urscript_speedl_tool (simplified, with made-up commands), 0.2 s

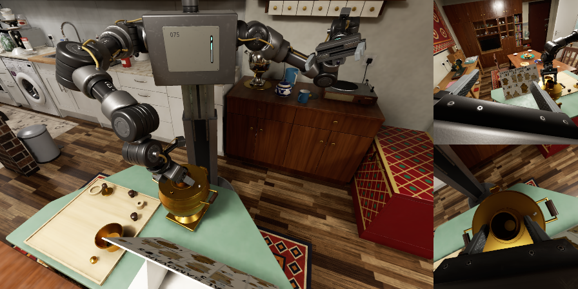R -123 497 479, 31 86 41, 80 0 -61, 76. L 314 156 584, -54 15 -83, -75 37 55, 110. Base. Camera 713, -1 60 80, 100 1 0

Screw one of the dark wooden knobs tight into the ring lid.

right: speedl(in_tool([0.018, -0.008, -0.123, -0.03, -0.04, 0.04]), a=5)
right: rq_move(80)
left: speedl(in_tool([0.000, 0.000, 0.000, 0.00, 0.00, 0.00]), a=5)
left: rq_move(0)
set_base([0.000, 0.000, 0.00])
